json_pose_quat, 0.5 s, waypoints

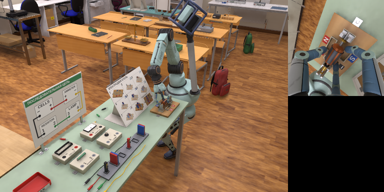R 265 368 69, -23 26 -94, 57 -75 -35, 55, tips 0 -36 146, 31 17 146, -31 17 146. Base. Camera 1026 1785 1054, -34 -79 -51, -92 39 1
{"arm": {"position": [0.265, 0.368, 0.069], "rotation": [0.162, -0.932, -0.316, 0.069], "gripper": 0.055, "thumb": [0.000, -0.036, 0.146], "index": [0.031, 0.017, 0.146], "middle": [-0.031, 0.017, 0.146]}, "base": [0.000, 0.000, 0.000]}

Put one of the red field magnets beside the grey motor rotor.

{"arm": {"position": [0.274, 0.342, 0.115], "rotation": [0.161, -0.933, -0.317, 0.065], "gripper": 0.044, "thumb": [0.000, -0.030, 0.146], "index": [0.026, 0.015, 0.146], "middle": [-0.025, 0.015, 0.146]}, "base": [-0.001, 0.000, 0.000]}
